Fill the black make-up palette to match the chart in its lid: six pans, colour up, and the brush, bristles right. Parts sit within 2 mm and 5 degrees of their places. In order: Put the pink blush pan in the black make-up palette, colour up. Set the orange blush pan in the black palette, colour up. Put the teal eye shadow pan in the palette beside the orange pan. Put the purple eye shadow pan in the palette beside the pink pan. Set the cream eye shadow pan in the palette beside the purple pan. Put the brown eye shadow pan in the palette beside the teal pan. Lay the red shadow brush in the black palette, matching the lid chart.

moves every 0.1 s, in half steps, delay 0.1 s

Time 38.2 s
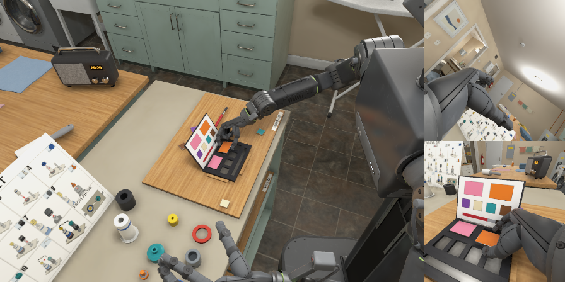C547 R495705435473577443410500543023t513514605i512564605m505537560r491534552l482533547e600663472 L482602296438490578573529561081t513510603i518411604m503411605r489410602l476412586e570674269

R497494502t501508499i501492499m500500499r500500501l500500501
R497496502t500504500i500496500m500500501r500500501l500500501
R497498502t500504499i500496499m500500501
Rt499500500i499500500
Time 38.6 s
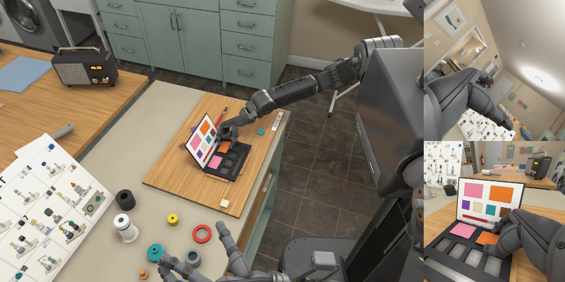C547 R495705435473577443410500543015t513520604i513558605m505537562r492534555l482533550e599663472 L482602296438490578573529561081t513510603i518411604m503411605r489410602l476412586e570674269

Rt500502500i500498500
Rt501506499i501494499m500500498r500500499l501500498
Rt501507499i501492499m500500497r500500497
Rt501510498i501490498
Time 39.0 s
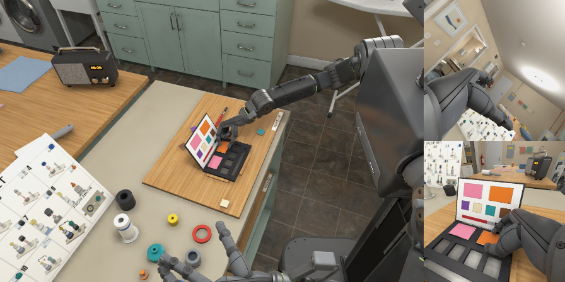C547 R494705435473577443410500543009t513524604i513555604m505537561r492534555l482533549e599663472 L482602296438490578573529561081t513510603i518411604m503411605r489410602l476412586e570674269

Rt499498501i499502501m500500502r500500502l500500501
Rt499499501i499502501m500500502r500500502
Rt499492502i499508502
R503492500m500500501r500500501
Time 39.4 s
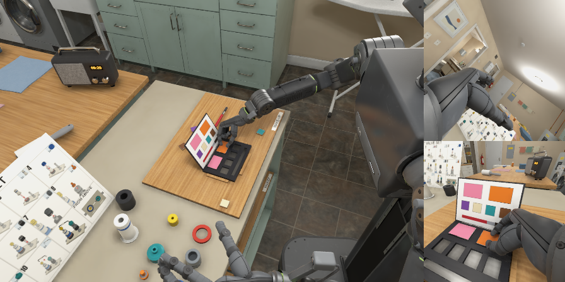C547 R494705435473577443410500543006t513526604i513553605m505537562r492534555l482533550e599663472 L482602296438490578573529561081t513510603i518411604m503411605r489410602l476412586e570674269

R505484504t500496500
R517472507t500494500i500506500
R527466510
R526472509
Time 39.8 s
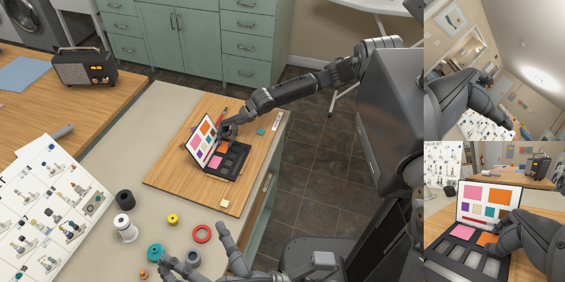C547 R496702436473577443410500543016t512519605i513559606m505537563r492533556l482533550e601661474 L482602296438490578573529561081t513510603i518411604m503411605r489410602l476412586e570674269

hold
hold
hold
hold
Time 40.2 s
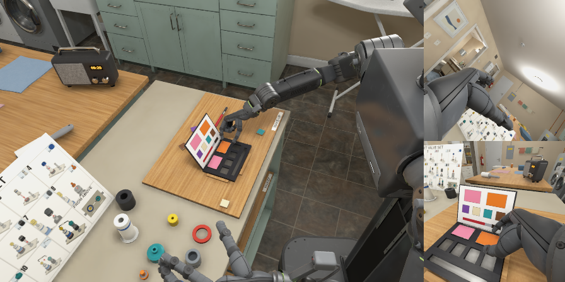C547 R498699437473577443410500543020t512517605i513562606m505537563r492533556l482533550e603659475 L482602296438490578573529561081t513510603i518411604m503411605r489410602l476412586e570674269

hold
R521494512t500496500i500504500
R544488525500502500500
R574486543500506500500
